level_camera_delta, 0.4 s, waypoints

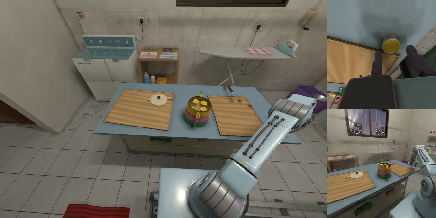R 757 618 423, 0 100 0, 46 0 -89, 51. Base. Camera 675, 0 74 67, 100 0 0

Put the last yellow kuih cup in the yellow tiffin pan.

R500529499 B500500500
